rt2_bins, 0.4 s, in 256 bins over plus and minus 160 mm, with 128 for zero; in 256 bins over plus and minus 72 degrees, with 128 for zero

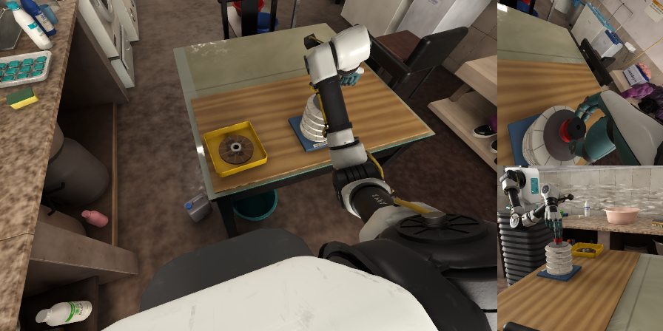R 512 -459 211, -1 0 -100, 60 -80 0, 39, tips 12 19 124, 24 74 126, 6 73 125, -10 42 56, -22 41 51. Base. Camera 70 -26 670, 48 -16 -86, -31 -95 1

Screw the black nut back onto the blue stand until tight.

0 128 128 128 128 128 176 144 129 129 128 128 128 128 129 127 128 128 127 131 129 127 131 128 128 128
